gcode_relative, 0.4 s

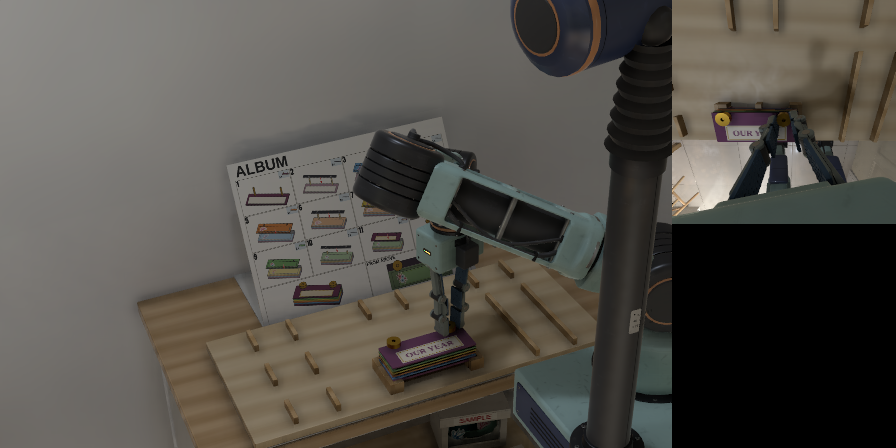R 414 107 90, -1 0 -100, 27 -96 0, 21. Base. Camera -927 765 1214, 80 -28 -53, -36 -93 -5

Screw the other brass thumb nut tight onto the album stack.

G91 G1 X-0.2 Y0.4 Z-0.1 A0.0 B0.0 C-0.2 S35.7
